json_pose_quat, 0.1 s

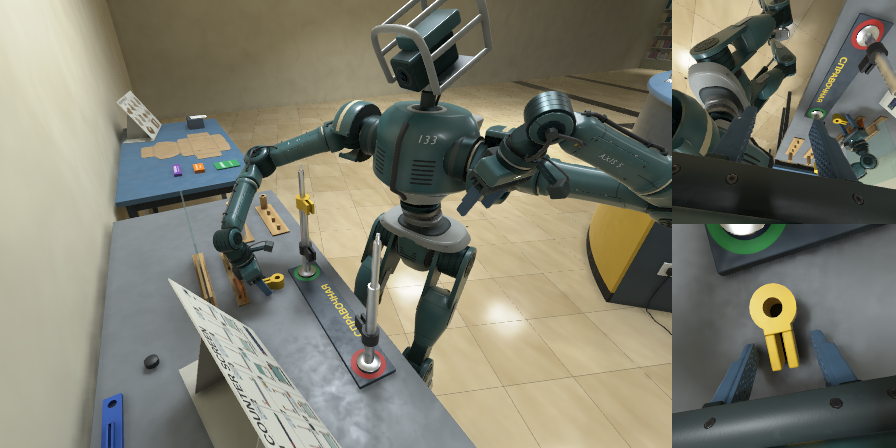R 421 -261 17, -36 14 -92, 40 92 -2, 56. L 237 243 404, -16 -40 -90, 94 -35 -1, 56. Base. Camera 862 435 721, -63 -57 -52, -67 74 0
{"right": {"position": [0.421, -0.261, 0.017], "rotation": [0.195, -0.200, -0.960, -0.032], "gripper": 0.056}, "left": {"position": [0.237, 0.243, 0.404], "rotation": [0.121, 0.801, 0.558, -0.182], "gripper": 0.056}, "base": [0.000, 0.000, 0.000]}

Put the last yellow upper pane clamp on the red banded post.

{"right": {"position": [0.422, -0.261, 0.017], "gripper": 0.016}}
